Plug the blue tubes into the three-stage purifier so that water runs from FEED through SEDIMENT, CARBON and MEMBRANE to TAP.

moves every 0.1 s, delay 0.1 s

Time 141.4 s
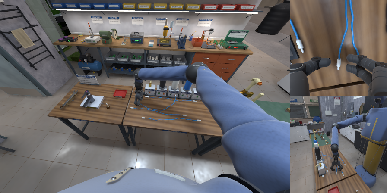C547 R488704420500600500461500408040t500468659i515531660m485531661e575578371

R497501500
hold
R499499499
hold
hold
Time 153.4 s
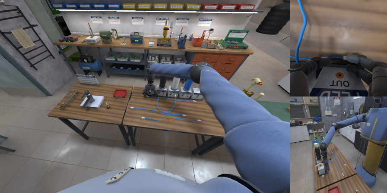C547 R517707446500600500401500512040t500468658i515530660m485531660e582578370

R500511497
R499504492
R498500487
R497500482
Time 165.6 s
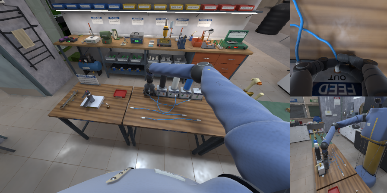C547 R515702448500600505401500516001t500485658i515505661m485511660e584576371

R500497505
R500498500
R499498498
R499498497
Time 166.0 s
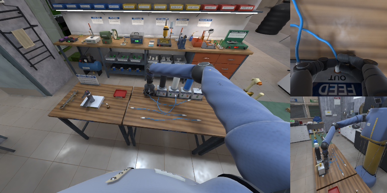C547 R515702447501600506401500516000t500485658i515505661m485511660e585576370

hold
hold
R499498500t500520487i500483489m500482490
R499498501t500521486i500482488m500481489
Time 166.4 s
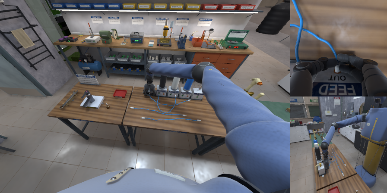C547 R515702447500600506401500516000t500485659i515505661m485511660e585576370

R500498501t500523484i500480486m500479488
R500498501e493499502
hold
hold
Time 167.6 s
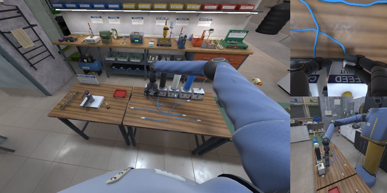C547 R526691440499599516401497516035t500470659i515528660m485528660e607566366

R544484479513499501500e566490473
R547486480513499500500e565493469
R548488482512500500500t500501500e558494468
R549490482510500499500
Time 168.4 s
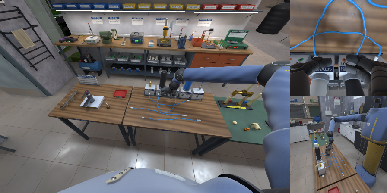C547 R568682427502590543401495514034t500471659i515528660m485528660e652560340

R551498490498500496500e526493476
R552499492495500497500e523495477
R551499495492500498500e519494481
R552502496490500498500e513496486
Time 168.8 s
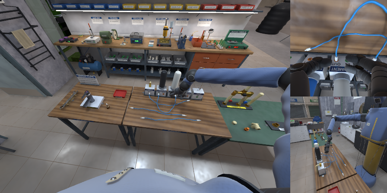C547 R588682424505592539401500514034t500471659i515528660m485528660e661557333

R552504500488500499500e509496491
R551507503486500500500e503499497
R551508508485500501500e496500504
R548511510485500502500e488503513
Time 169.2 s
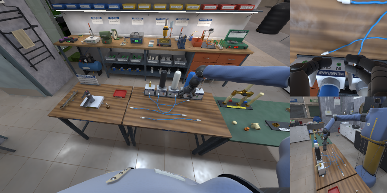C547 R613686425504598518401502513034t500471659i515528660m485528660e665555328

R540512512486500502500
R530511513489500502500
R520508511493500502500
R513506508496500501500
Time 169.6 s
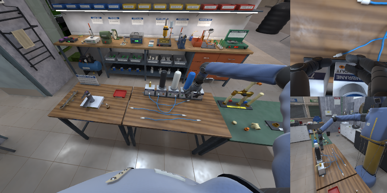C547 R627692430499600502401499512034t500471659i515528660m485528660e658558335

R508503505
R504501503
R501500501500501499500
hold
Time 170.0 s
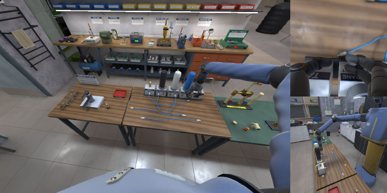C547 R630693431499600500401499512034t500471659i515528660m485528660e656559336

hold
hold
R500503499t500497500i500503500m500503500
R502510499
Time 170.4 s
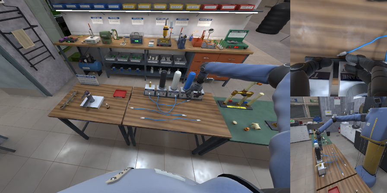C547 R630694432500600500401500513034t500471659i515528660m485528660e656559337

R504521498
R505528498
R504528498
R502523498e491516507
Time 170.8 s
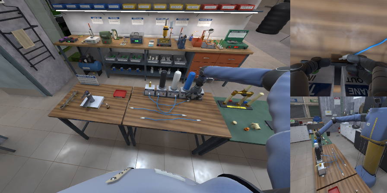C547 R632704431500600499401500513039t500468659i515530660m485531660e654564338

R500516498e492511506
R499510498501499500500
R499503494501497500500
R499501488500496500500
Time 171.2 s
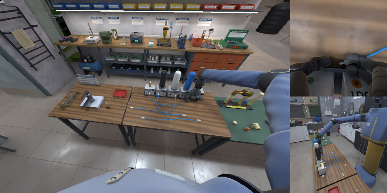C547 R633710431500600500401500511039t500468659i515530660m485530660e653568338

R499499484500494500500
R498499481500491500500m500500501
R498499480500491500500
R498499481500492500500
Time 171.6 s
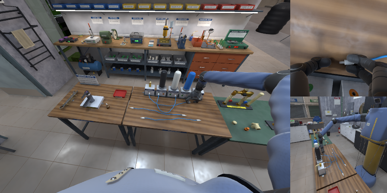C547 R632711423500600500400500500039t500468659i515530660m485530660e658566334

R498498485500493500500
R498497488500494499500
R497491493i500500501
R497485497500500500500
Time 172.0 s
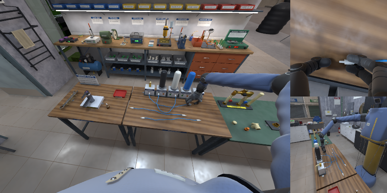C547 R632710419500600500400500492040t500468659i515531660m485530660e661565331

R496483499500507500500e500494501
R496486499500513500500
R495488499499516500500
R496491498499518500500
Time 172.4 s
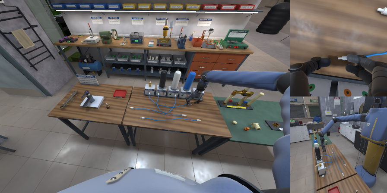C547 R630704419500600500400500508040t500468659i515531661m485530660e662562330

R495493498500519500500
R495494498500519500500
R495494498500519500500
R494494499500519500500
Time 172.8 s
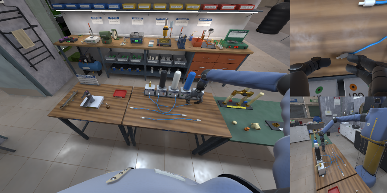C547 R629702418500600500407500536040t500468659i515531661m485530660e663564329

R494494499500519500500e498502501
R494495499500518500500
R494496499500518500500
R494497498500519500500
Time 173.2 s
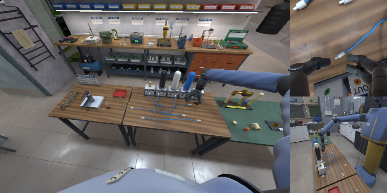C547 R627701418500600500420500560040t500468659i515531661m485530660e663565329

R494496498500519500500
R494497498500518500500
R493497499500519500500
R493498499500519500500
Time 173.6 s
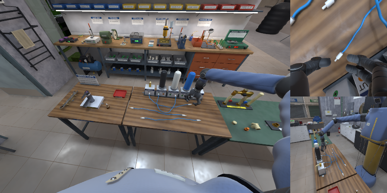C547 R624700418500600500441500581040t500468659i515531661m485530660e664568328

R493499499500518500500
R494500499500518500500e497506502
R494500499500519500500e496504504
R494501500500519500500
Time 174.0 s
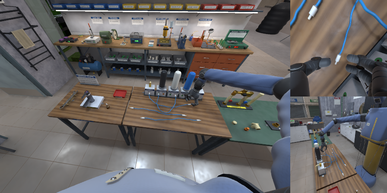C547 R622700418500600500466500594040t500468659i515531661m485530660e663569328

R494502500500518500500
R495503500500518500500
R496505500500517500500
R497505501500515500500
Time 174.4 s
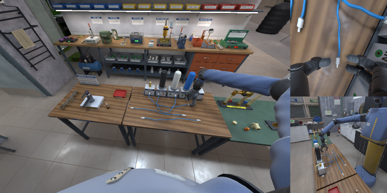C547 R620702418500600500489500599040t500468659i515531661m485530660e662572329

R498503501500511500500
R499503500500507500500
hold
hold
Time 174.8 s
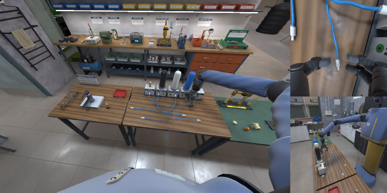C547 R620705419499600499504501600040t500468659i515531661m485530660e661575329

hold
hold
R499503498501495499500t500505500i500495500m500495500
R499508497501490499500i500494500
R499512497501490499500t500505500m500495500
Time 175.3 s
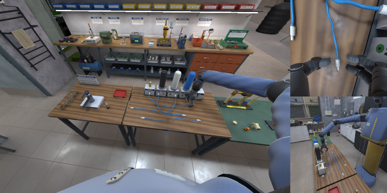C547 R620706418500600500499500600035t500471659i515528661m485528660e661575329

R499513498500493500500i500494500m500495500
R499512498500497500500t500502500i500494500m500495500e494505505
R499509498t500502500i500494500m500495500
Rt500503500i500494500m500495500
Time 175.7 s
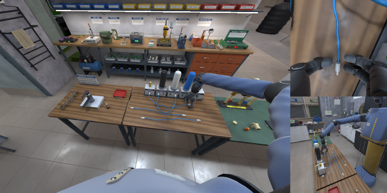C547 R620711418500600500491500600026t500474659i515522661m485523660e660577330

R499502498t500504500i500495500m500495500
Rt500504500i500495500m500495500
Rt500504500i500495500m500495500
R499501498t500504500i500495500m500495500
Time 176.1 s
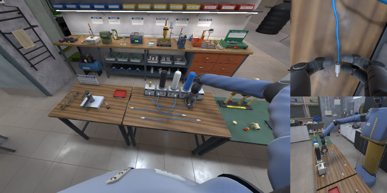C547 R620712419500600501491500600015t500478658i515515660m485516660e660577330

R499500498t500504500i500495500m500495500
R499499498t500504500i500496500m500495500
Rt500499500i500495500m500501500
R499499498i500495500m500501500
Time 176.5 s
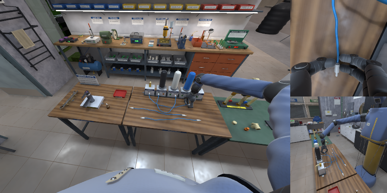C547 R620712418500600500491500600007t500482659i515511660m485512660e660577330

Ri500495500
Ri500495500
Rt500502500i500499500
Rt500511496i500494496m500493497
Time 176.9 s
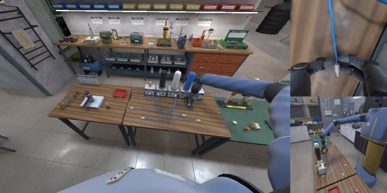C547 R620712418500600501491500600007t500480658i515506660m485513660e660577330

Rt500519490i500488492m500486493
Rt500524485i500482488m500481489
Rm500481489
Rt500520488i500484490m500482490
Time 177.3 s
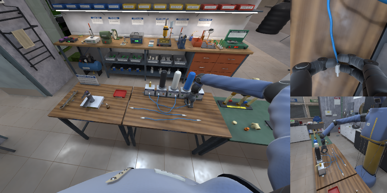C547 R620712418500600500491500600001t500485657i515505659m485512659e660577330

R499498498t500517490i500486492m500484492
R498497495t500514492i500488493m500487494
R496496490t500511494i500490495m500489495
R493494484t500510494i500491495m500489495
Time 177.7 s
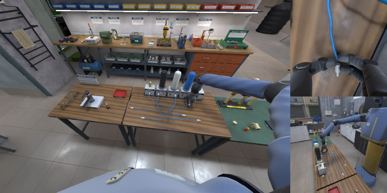C547 R620711417500600500491500600001t500485658i515505660m485512660e661577328

R490491477
R484487466
R478485458t500511494
R474484455t500513493i500489494m500488494e515494483
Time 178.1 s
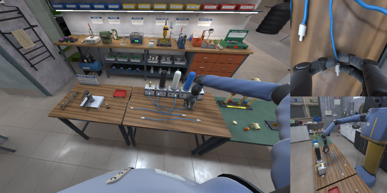C547 R615708405501600501491499600001t500484658i515505660m485512660e668575321

R471484454t500515491i500487492m500486493e512495486
R467485457t500517490i500485491m500484492e508498490
R463486460499498500500t500519487i500484489m500483490e503500496
R459487465499492500500t500522486i500482488m500481489e498500503
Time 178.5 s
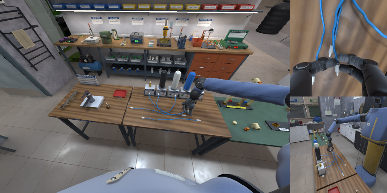C547 R602702387501600501491499600001t500485659i515505660m485511660e672573317

R456488471499486500500t500523484i500481487m500480488e493499510
R456490481500483500500e488500516
R458492491500482500500e483501521
R461495502500481500500t500523484e479503524
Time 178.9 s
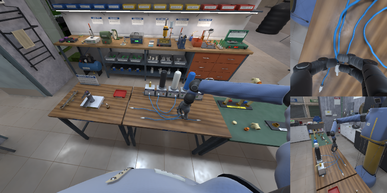C547 R584697376501600502470498595000t500485659i515505660m485511660e667573324

R466497512500480500500e477502525
R472499521500480500500i500481487m500480488e477502524
R478500526500481500500e479499522
R485501529501481500500
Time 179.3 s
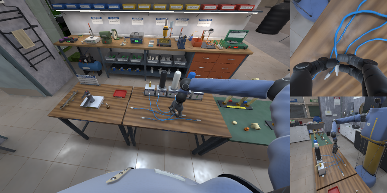C547 R571697383501600502444498583000t500485659i515505660m485511660e657573335

R490500532501481499500
R494501533501481499500
R496501534501481500500
R499501535501481500500
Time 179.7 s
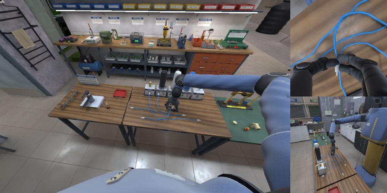C547 R567698397501600503423499563000t500485659i515504660m485511660e649572341

R501501536502481499500e485495513
R505501538502481499500e484493514
R506501537501482499500
R507501536501484499500
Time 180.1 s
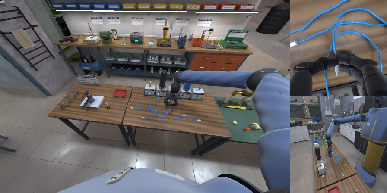C547 R569699413500600504408499539000t500485659i515504660m485511660e642570347

R507501532502486499500
R507500524502491499500
R504499516501495499500
R503498511501497500500
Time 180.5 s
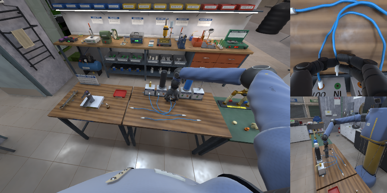C547 R572700426500600505403499522000t500485659i515504660m485511660e638569350

R502499508
R502499506
R501499505
R500498504
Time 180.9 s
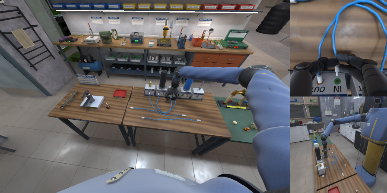C547 R573701429500600505402499520000t500485659i515504660m485511660e637569351

R500499503
hold
R499498499500500499500
R499498499
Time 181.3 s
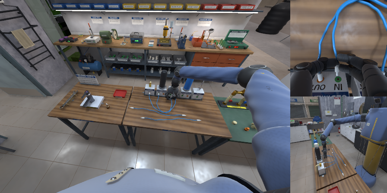C547 R573701431500600505402499520000t500485659i515504660m485511660e636569351

hold
hold
hold
hold
R500497505500497500500i500481487
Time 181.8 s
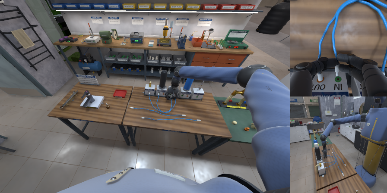C547 R573701431501600505402500520000t500485659i515504660m485511660e636569351

R500497510500494500500
R499499510
R500502507m500480488
R500503505e493502504
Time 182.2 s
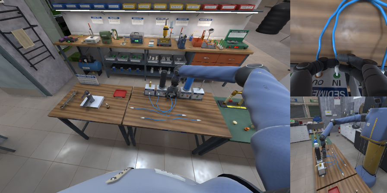C547 R574701435500600505401500515000t500485659i515504660m485511660e634569353

R500503505
R500500506
R500498505
R500497504
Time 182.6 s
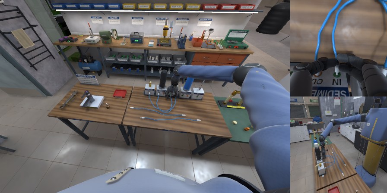C547 R574702437500600505401500515000t500485659i515504660m485511660e632569354

hold
hold
hold
R500498504
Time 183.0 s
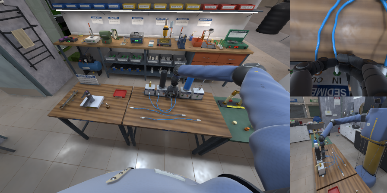C547 R574702438500600505401500515000t500485659i515504660m485511660e631569354

R500497509
R501497512
R501497514
R501498511
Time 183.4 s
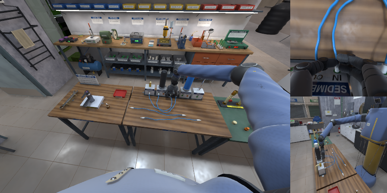C547 R575701441501600505401500515000t500485659i515504660m485511660e629569356

R500498510
R500498505
R499498500
R499499498
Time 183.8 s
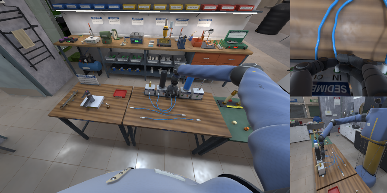C547 R574701440501600506401500515000t500485659i515504660m485511660e630570356

R499499497
hold
hold
R499498500
R499498501
